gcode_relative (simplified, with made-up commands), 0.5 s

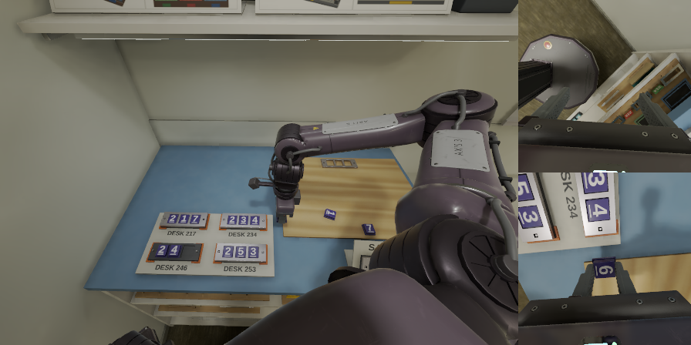R 378 -314 66, 0 -1 -100, 81 -59 0, 32. L 241 121 30, 7 10 -99, 99 7 7, 110. Base. Head -34 46. Camera 119 -48 641, 57 -39 -72, -57 -82 0

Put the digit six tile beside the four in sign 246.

T1 G91 G1 X34.6 Y128.4 Z-0.1 A0.2 B-0.1 C0.5 S0.0
